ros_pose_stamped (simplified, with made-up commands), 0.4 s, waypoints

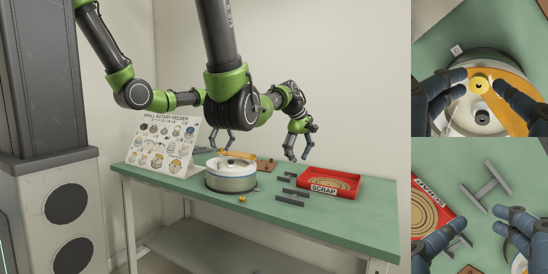R 610 -266 159, 0 -1 -100, -82 57 -1, 30, tips 0 -24 145, 12 24 147, -12 23 147. L 633 76 138, -6 3 -100, 79 -61 -7, 31, tips 0 25 146, 12 -23 146, -12 -23 147. Base. Camera -271 -496 409, 79 58 -20, 59 -81 -1
right_pose: {position: {x: 0.6095, y: -0.2655, z: 0.1588}, orientation: {x: 0.462, y: -0.887, z: 0.003, w: 0.001}}
right_gripper: {position: 0.0302}
right_thumb: {thumb_x: 0.0000, thumb_y: -0.0239, thumb_z: 0.1452}
right_index: {index_x: 0.0115, index_y: 0.0237, index_z: 0.1466}
right_middle: {middle_x: -0.0115, middle_y: 0.0230, middle_z: 0.1468}
left_pose: {position: {x: 0.6334, y: 0.0760, z: 0.1377}, orientation: {x: -0.898, y: -0.438, z: 0.019, w: 0.027}}
left_gripper: {position: 0.0306}
left_thumb: {thumb_x: 0.0000, thumb_y: 0.0246, thumb_z: 0.1459}
left_index: {index_x: 0.0115, index_y: -0.0227, index_z: 0.1462}
left_middle: {middle_x: -0.0115, middle_y: -0.0234, middle_z: 0.1469}
base: {forward: 0.0000, left: 0.0000, turn_left: 0.000}

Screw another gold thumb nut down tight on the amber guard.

right_pose: {position: {x: 0.6098, y: -0.2656, z: 0.1586}, orientation: {x: 0.462, y: -0.887, z: 0.003, w: 0.001}}
right_gripper: {position: 0.0299}
right_thumb: {thumb_x: 0.0000, thumb_y: -0.0235, thumb_z: 0.1452}
right_middle: {middle_x: -0.0115, middle_y: 0.0230, middle_z: 0.1471}
left_pose: {position: {x: 0.6346, y: 0.0755, z: 0.1379}, orientation: {x: -0.880, y: -0.474, z: 0.015, w: 0.024}}
left_gripper: {position: 0.0307}
left_thumb: {thumb_x: 0.0000, thumb_y: 0.0247, thumb_z: 0.1459}
left_index: {index_x: 0.0115, index_y: -0.0228, index_z: 0.1462}
left_middle: {middle_x: -0.0115, middle_y: -0.0237, middle_z: 0.1469}
base: {forward: -0.0001, left: 0.0000, turn_left: 0.000}
